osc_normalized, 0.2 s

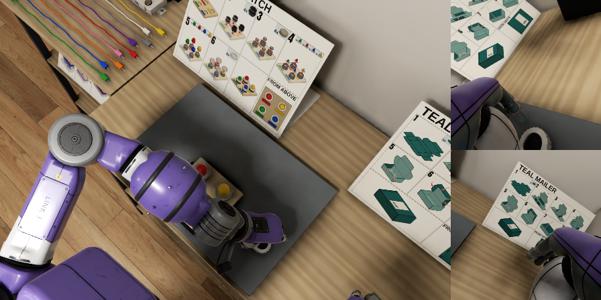R 500 -180 269, 0 0 -100, 100 0 0, 96, tips 15 -12 123, 21 106 124, 4 106 125, -13 107 122. L 536 15 53, 0 0 -100, -87 50 0, 39, tips 15 -10 125, 15 -83 126, 6 -43 74, -10 -40 66. Base. Camera 350 -79 987, 26 33 -91, 77 -63 0

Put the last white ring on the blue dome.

[0.000, 0.000, 0.000, 0.000, 0.000, 0.000, -1.00, 0.000, 0.000, 0.000, 0.000, 0.000, 0.000, 0.000, 0.000, 0.000, 0.000, 0.000, 0.000, 0.004, 0.004, -0.044, 0.000, 0.000, 0.000, 0.32, 0.000, 0.000, 0.000, 0.000, 0.012, 0.000, 0.000, 0.000, 0.000, 0.000, 0.000, 0.000, 0.000, 0.000, 0.000]
